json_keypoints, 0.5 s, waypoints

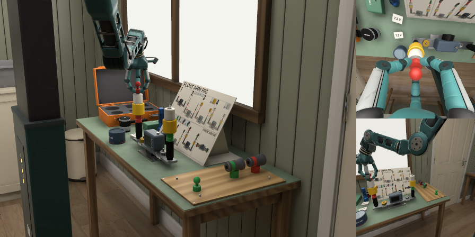R 387 414 250, -1 0 -100, -43 -90 0, 21, tips 0 -19 151, 17 10 151, -16 9 151. Base. Camera -345 -1297 635, 46 85 -27, 88 -48 0
{"arm": {"points": [387.7, 414.0, 370.2, 395.5, 432.7, 250.1, 377.9, 395.8, 250.2], "thumb": [0.0, -18.6, 150.8], "index": [16.5, 9.5, 151.1], "middle": [-16.1, 9.3, 151.0]}, "base": [0.0, 0.0, 0.000]}

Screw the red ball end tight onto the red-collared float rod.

{"arm": {"points": [387.0, 414.2, 372.0, 378.9, 434.6, 251.9, 394.3, 391.9, 252.1], "thumb": [0.0, -20.9, 150.4], "index": [18.1, 10.4, 151.1], "middle": [-17.6, 10.1, 151.1]}}
